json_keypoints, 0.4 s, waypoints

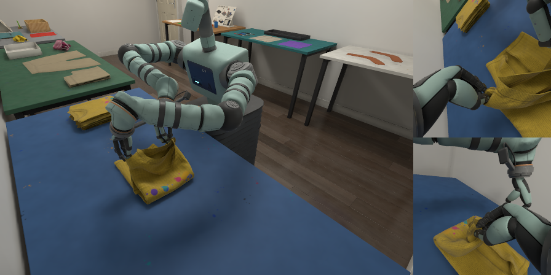R 477 245 128, 0 49 -87, 93 33 18, 0, tips 14 39 102, 19 49 106, 4 45 105. L 627 239 126, 0 21 -98, -20 96 20, 0, tips 11 -37 102, 17 -45 105, 3 -45 104. Base. Camera 785 816 582, -53 -63 -57, -77 64 0
{"right": {"points": [476.7, 186.6, 233.0, 467.6, 241.6, 126.2, 486.2, 248.1, 129.9], "thumb": [13.9, 38.5, 102.3], "index": [19.0, 48.8, 105.6], "middle": [3.8, 45.2, 104.6]}, "left": {"points": [626.8, 214.4, 242.9, 625.1, 249.0, 127.6, 629.2, 229.8, 123.5], "thumb": [11.0, -36.9, 102.1], "index": [17.1, -45.3, 104.8], "middle": [2.8, -44.6, 104.2]}, "base": [0.0, 0.0, 0.000]}

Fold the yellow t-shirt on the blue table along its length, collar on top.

{"right": {"points": [476.2, 185.2, 234.0, 467.3, 240.2, 127.2, 485.8, 246.7, 130.9], "thumb": [16.1, 61.7, 89.1], "index": [16.8, 28.6, 96.1], "middle": [4.2, 36.1, 99.5]}, "left": {"points": [626.0, 212.9, 243.9, 624.5, 247.5, 128.6, 628.5, 228.4, 124.5], "thumb": [15.9, -60.3, 89.2], "index": [16.5, -27.0, 95.4], "middle": [4.4, -36.7, 99.9]}, "base": [0.0, 0.5, 0.000]}
